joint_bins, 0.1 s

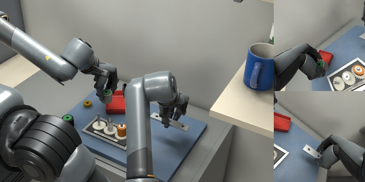R joints 9 31 -8 124 19 -90 29, 542 -278 119, 0 0 -100, 100 -8 0, 19, tips 16 27 123, 25 63 125, 6 63 124, -14 43 56. L joints 91 41 -96 112 49 -69 101, 555 -49 134, 0 0 -100, -100 6 0, 31, tips 17 -20 123, 25 -68 124, 6 -67 124, -13 -42 57. Torso joints 634. Camera -315 -601 885, 72 37 -59, 46 -89 1

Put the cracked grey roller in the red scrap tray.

128 128 128 128 128 127 128 12 128 128 128 128 128 128 128 128 128 128 128 128 128 124 128 112 133 136 118 44 128 126 127 128 129 128 128 129 129 128 128 128 127
